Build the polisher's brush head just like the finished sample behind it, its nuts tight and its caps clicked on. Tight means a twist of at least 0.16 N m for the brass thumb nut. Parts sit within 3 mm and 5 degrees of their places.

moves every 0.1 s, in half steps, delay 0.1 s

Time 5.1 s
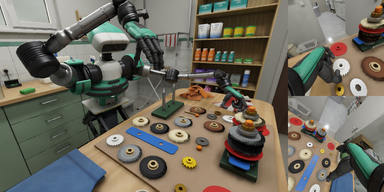C520 R499518373499600500571501430096t515488623i521606624m504606625r487607622l472604602e409511373 L611594418473591468423500564026t516482606i516425607m506456574r490460566l479461559e548561510

L488536484
L494522494
R499498502 L498508499
hold
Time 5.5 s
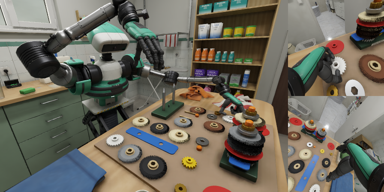C520 R500518373499600500571501430096t515488623i521606624m504606625r487607622l472604602e409511373 L609599416473591468423500564026t516482606i516425607m506456574r490460566l479461559e547564509

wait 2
L500500500
L499504502
L499506502
L500506500
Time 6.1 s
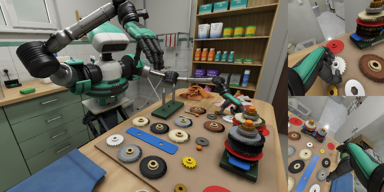C520 R499518373499600500571501430096t515488623i521606624m504606625r487607622l472604602e409511373 L609600416473591468423500564026t516482606i516425607m506456574r490460566l479461559e547564509

L500504500
L500504500
L500504500
L498506499
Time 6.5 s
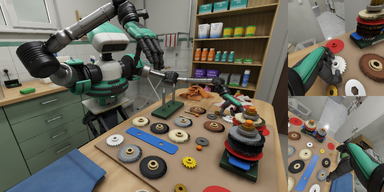C520 R499518373499600500571501430096t515488623i521606624m504606625r487607622l472604602e409511373 L609601416473591468423500564026t516482606i516425607m506456574r490460566l479461559e547564509

L498506499
L500500500t501500500
L500498500
hold
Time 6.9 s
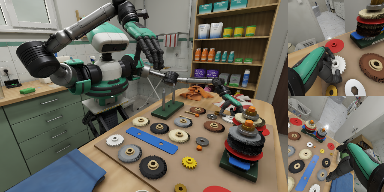C520 R499518373499600500571501430096t515488623i521606624m504606625r487607622l472604602e409511373 L609601416473591468423500564026t517482606i516425607m506456574r490460566l479461559e547564509

hold
hold
hold
hold
L500498500500498500500t500498500i500502500
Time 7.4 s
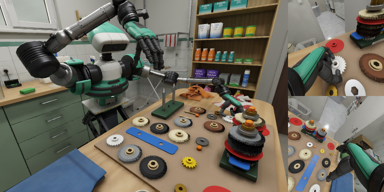C520 R499518373499600500571501430096t515488623i521606624m504606625r487607622l472604602e409511373 L609601416473591468423500564026t517482606i516425607m506456574r490460566l479461559e547565509

Lt500496500i501505500
L500498500498500499500t500496500
Lt500497500i500504500
L500498500500502500500t500498500i500504500
